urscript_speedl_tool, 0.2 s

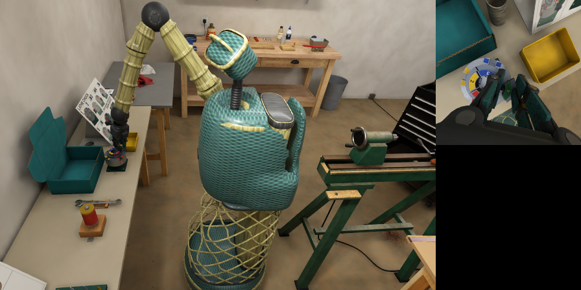R -483 930 1183, -21 96 17, 62 -1 78, 24. Base. Camera 1054, 4 61 80, 100 -6 0

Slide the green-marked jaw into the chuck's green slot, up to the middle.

speedl(in_tool([0.005, -0.014, -0.014, -0.02, 0.00, 0.03]), a=5)
rq_move(200)
set_base([0.000, 0.000, 0.00])
